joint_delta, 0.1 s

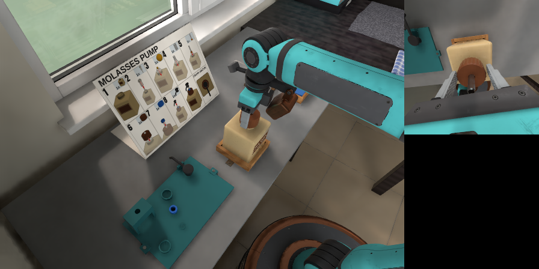R joints 2 -14 114 0 80 160, 511 -19 172, 0 0 -100, 30 -95 0, 66. Camera 217 403 725, 47 -38 -79, -63 -78 0

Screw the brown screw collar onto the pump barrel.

R500500501500499504504
